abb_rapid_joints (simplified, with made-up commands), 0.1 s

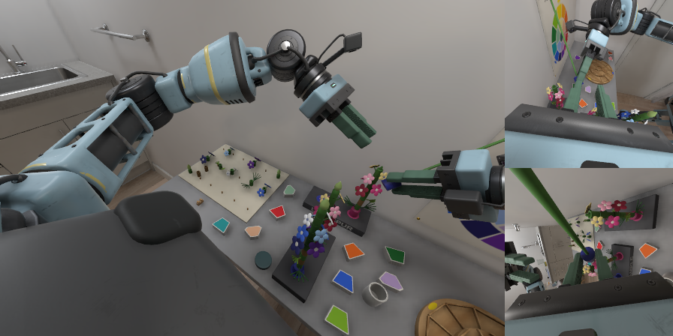R joints 109 27 -74 88 -73 54 43, 570 34 242, 8 80 -59, 21 -59 -78, 24. L joints 117 52 -74 99 -51 57 -42, 538 121 330, 11 -86 -50, -99 -12 0, 27. Torso joints 398. Base. Head 44 42. Camera 177 58 523, 53 52 -67, 70 -71 0
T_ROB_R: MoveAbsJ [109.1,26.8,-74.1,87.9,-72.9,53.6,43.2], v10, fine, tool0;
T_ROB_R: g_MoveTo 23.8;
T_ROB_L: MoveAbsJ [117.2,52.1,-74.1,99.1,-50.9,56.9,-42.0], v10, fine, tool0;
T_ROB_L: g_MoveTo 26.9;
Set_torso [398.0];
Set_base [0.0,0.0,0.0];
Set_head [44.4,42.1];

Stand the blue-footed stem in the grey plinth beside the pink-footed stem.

T_ROB_R: MoveAbsJ [109.9,25.6,-73.0,86.8,-72.5,56.7,34.0], v60, fine, tool0;
T_ROB_R: g_MoveTo 0.0;
Set_base [-0.1,0.1,0.0];
